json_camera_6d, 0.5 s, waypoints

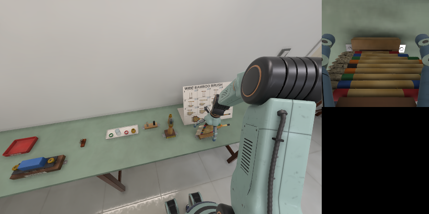R 321 152 742, 0 71 70, 96 21 -21, 142, tips 0 -82 147, 71 41 147, -71 41 147. Base. Camera 698, 0 -72 -70
{"arm": {"position": [0.321, 0.152, 0.742], "rotation": [0.295, -0.673, 0.678, 0.955, 0.207, -0.210], "gripper": 0.142, "thumb": [0.000, -0.082, 0.147], "index": [0.071, 0.041, 0.147], "middle": [-0.071, 0.041, 0.147]}, "base": [0.000, 0.000, 0.000]}

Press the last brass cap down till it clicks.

{"arm": {"position": [0.321, 0.115, 0.707], "rotation": [0.295, -0.673, 0.678, 0.955, 0.207, -0.210], "gripper": 0.142, "thumb": [0.000, -0.082, 0.146], "index": [0.071, 0.041, 0.147], "middle": [-0.071, 0.041, 0.146]}, "base": [0.000, 0.000, 0.000]}
